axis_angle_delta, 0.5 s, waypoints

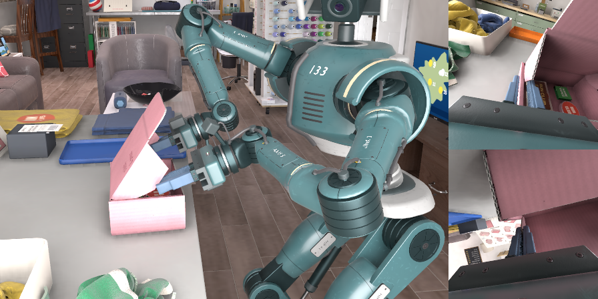R 490 -88 104, 93 -7 -36, 8 100 2, 3. L 483 138 104, 93 -10 -35, -11 -99 0, 17. Base. Camera 599 1063 485, -24 -92 -32, -97 25 0

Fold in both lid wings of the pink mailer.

right position: 0.1 -0.4 -0.3; rotation: -0.29 0.31 -0.90 1.9; gripper: 0.5
left position: 2.4 5.4 4.2; rotation: 0.69 0.34 -0.63 18.5; gripper: 1.6
base: 0.0 0.0 0.0
